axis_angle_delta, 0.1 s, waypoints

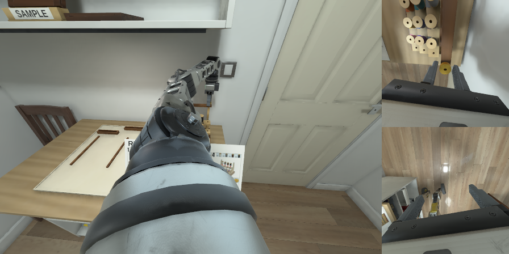R 387 -314 264, 0 0 -100, 0 -100 0, 110. L 280 741 239, 0 0 -100, 40 92 0, 36. Base. Head 80 37. Camera 55 86 573, 14 79 -60, 98 -18 0

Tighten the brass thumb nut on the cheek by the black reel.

left position: 0.0 0.0 0.0; rotation: 0.00 0.00 1.00 15.3
base: 0.0 0.0 0.0
head: -0.5 0.0
